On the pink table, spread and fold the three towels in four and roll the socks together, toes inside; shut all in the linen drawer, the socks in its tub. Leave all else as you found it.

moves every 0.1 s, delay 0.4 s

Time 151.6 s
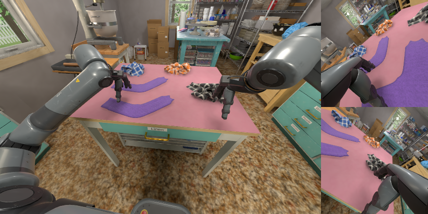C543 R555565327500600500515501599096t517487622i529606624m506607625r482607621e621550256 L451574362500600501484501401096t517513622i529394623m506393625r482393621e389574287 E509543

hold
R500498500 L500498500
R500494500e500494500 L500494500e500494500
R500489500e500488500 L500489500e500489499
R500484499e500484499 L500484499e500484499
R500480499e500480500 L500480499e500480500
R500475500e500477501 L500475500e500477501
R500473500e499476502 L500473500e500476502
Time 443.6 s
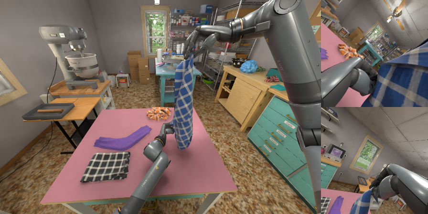C535 R522512355441581506426444537000t514542623i524551625m506555626r487547621e601551291 L522614369593508536536498407000t516456621i524443624m506444623r487445621e450624250 E500534

hold
hold
Lm500507497
hold
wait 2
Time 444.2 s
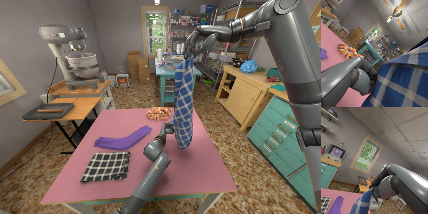C535 R522512355441581506426444537000t514542623i524551625m506555626r487547621e601551291 L522614369593508536536498407000t516455620i524443624m506444623r487447621e450624250 E500534

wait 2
R501500500500501500500 L495498499500501501500
R502500500500502500500 L489496497500502502500
R503500499499503500500 L483494496500502503500
R505501498499503499500 L479492494501503503500
R508502498499504499500e509498492 L476489493501505504500e448492512
R510503498499504499500e510498490 L473487492500506506500e441486515
R511504498498504499500 L473486492500507507500e442480515
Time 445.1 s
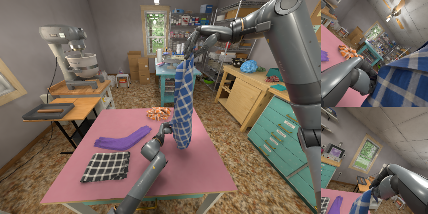C535 R523512355441581507427444539000t514542623i524551625m506555626r487547621e602551290 L518613368593510534534499406000t516455620i524443624m506444623r487447621e442624251 E500534

R513505497498505499500 L475485491500508507500e443474515
R516507496498506499500 L475483491500508507500e444467516
R518508495498506499500 L477482490501509508500e446459516
R519509495498505499500 L479481490501509509500e449452517
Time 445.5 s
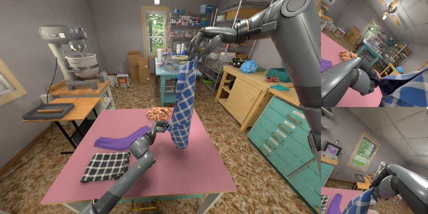C535 R527514355443582509429446545000t514542623i524551625m506555626r487547621e606551286 L507608365595518526526503404000t516455620i524443624m506444623r487447621e419619256 E500534

R520511494498505499500 L481482490501510509500e454447516
R521513494498505499500 L483482491500510509500e461443514
R521513494499505499500 L484481491500509509500e467438512
R521514493499505499500 L486481491501509509500
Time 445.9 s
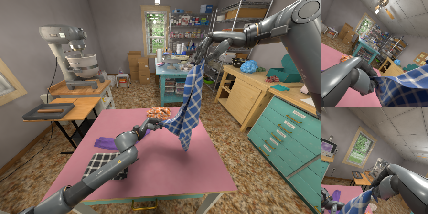C535 R535518353445583511433448552000t514542623i524551625m506555626r487547621e611552280 L497600360595529515513506401000t516455620i524443624m506444623r487447621e396602263 E500534

R521515493498505499500 L487481491501510509500
R520515493498505499500 L488482490500510509500
R519515493498504499500 L490482491500509509500
R516513494498503499500 L493485492501507508500
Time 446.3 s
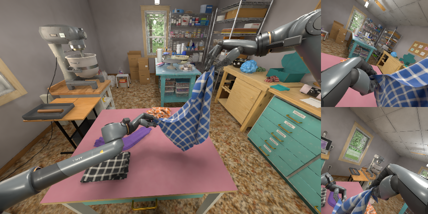C535 R544524350447583514436449558000t514542623i524551625m506555626r487547621e617554270 L490592355591542502498508400000t516455620i524443624m506444623r487447621e381576268 E500534

R512510495499503499500 L495488494500506506500e502452500
R509509496499503499500 L496490495500506505500e506455501
R509509496498502499500 L495490495500504505500e509455500
R510509496498502499500 L495490496500503506500e507465497
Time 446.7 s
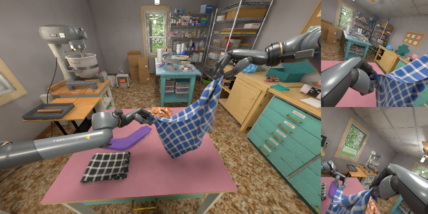C535 R553530348448584516440451564000t514542623i524551625m506555626r487547621e621557261 L486585351584553491484508402000t516455620i524443624m506444623r487447621e377548270 E500534

R510510496499503499500 L498489493500505506500e504482497
R510510495499503500500 L499489491500507506500e498498495
R512512494499503500500 L497487491500508507500
R514516493499504499500 L495484490500508508500
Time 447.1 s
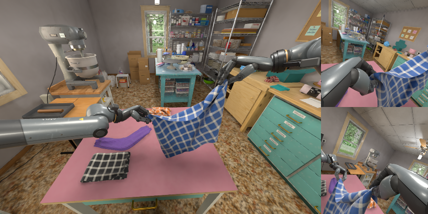C535 R557534346450585516442453567000t514542623i524551625m506555626r487547621e622558256 L483581348580559486478506403000t516455620i524443624m506444623r487447621e380530269 E500534

R516519492498505499500 L496482489501509509500
R517520491498505499500 L497482488501510509500
R516520491498505499500 L497482488500510509500
R515520491498505499500 L497483489500509509500
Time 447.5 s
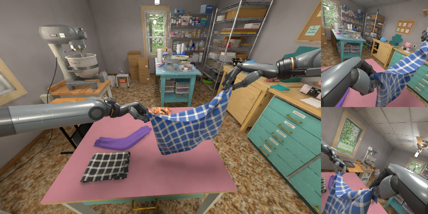C535 R563540344451585518446454570000t514542623i524551625m506555626r487547621e624563250 L482576344571566477467504406000t516455620i524443624m506444623r487447621e380529267 E500534

R514521491498504499500 L498483489501509509500
R514521491498504499500 L499483489501510508500
R513519492498504499500e498512483 L500485490500509508500
R511518493498503499500e499508483 L501487491500508507500
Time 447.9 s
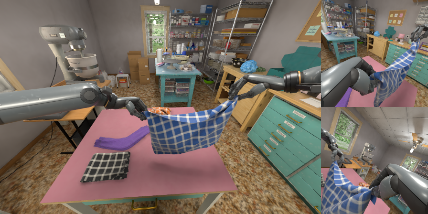C535 R570549340454586520451456576000t514542623i524551625m506555626r487547621e623570242 L480569338557576469453499411000t516455620i524443624m506444623r487447621e379527266 E500534

R509514494499502499500 L500490493500506506500
R506510496499502499500 L500493495500504504500
R503505497 L500496497500502502500
R500502499 L500498499500501501500
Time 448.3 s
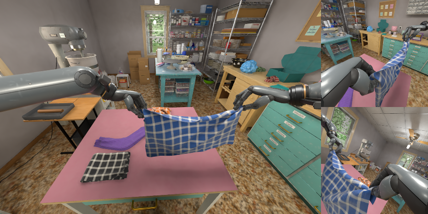C535 R576558336456587520455459579000t514542623i524551625m506555626r487547621e622576235 L479562334543582463442494418000t516455620i524443624m506444623r487447621e381524267 E500534

hold
L500500500
hold
E500507
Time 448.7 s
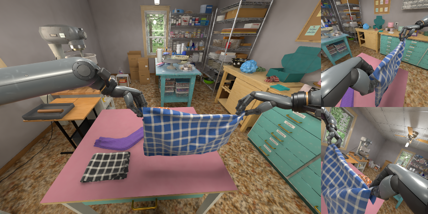C535 R577561335457588521457459580000t514542623i524551625m506555626r487547621e622577232 L479560332538584462440491421000t516455620i524443624m506444623r487447621e382523268 E500534

E500528
E500555
E500573
E500569
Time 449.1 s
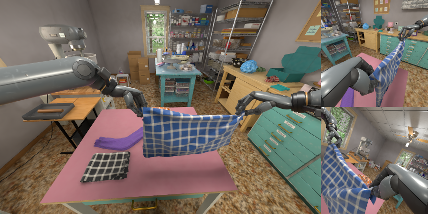C535 R577561335457588521456460580000t514542623i524551625m506555626r487547621e622577232 L479560332538584462440491421000t516455620i524443624m506444623r487447621e382523268 E500535

E500546
hold
hold
hold
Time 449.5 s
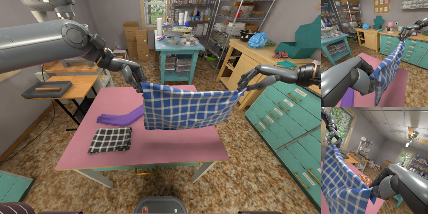C550 R577555339457588521457460580000t514542623i524551625m506555626r487547621e622572236 L479555336538584462440491421000t516455620i524443624m506444623r487447621e382518272 E500550

hold
hold
hold
hold
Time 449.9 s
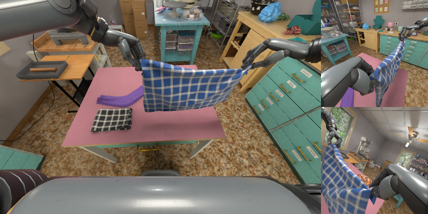C554 R577554340457588521457460580000t514542623i524551625m506555626r487547621e622570237 L479553337538584462440491421000t516455620i524443624m506444623r487447621e382517273 E500554

hold
hold
hold
R501500495 L500500495499502500500
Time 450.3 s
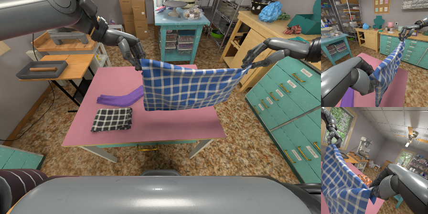C554 R577554340457588521457460580000t514542623i524551625m506555626r487547621e622570237 L479553337538584462440491421000t516455620i524443624m506444623r487447621e382517273 E500554

R502500489499500499500 L501500490497503499500
R502500483498499498500 L502501484496504498500
R502501479497499498500 L503502479495506498500
R503503475496499498500 L503504476495506498500
